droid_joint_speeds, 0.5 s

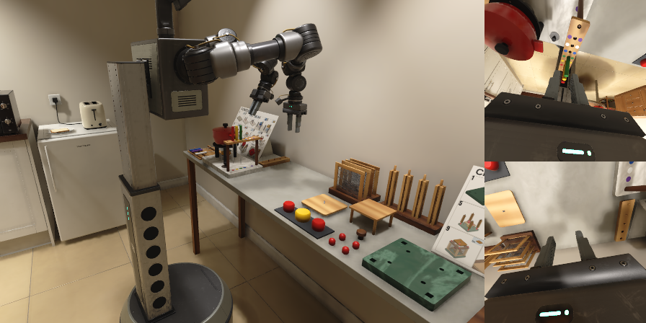R joints 104 20 -117 91 -68 13 -21, 564 -185 271, 0 -1 -100, -3 100 -1, 40. L joints 109 -6 -136 67 -65 65 -23, 508 71 315, -52 0 -86, 0 -100 0, 21. Torso joints 876. Base. Camera -373 -1180 587, 52 79 -33, 84 -55 0

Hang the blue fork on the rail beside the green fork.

[0.00, 0.01, 0.00, 0.01, 0.00, 0.00, -0.01, 0.64, 0.17, 0.86, 0.30, 1.11, 0.12, -1.19, 0.33, 0.81, 0.000, 0.000, 0.000, 0.000]
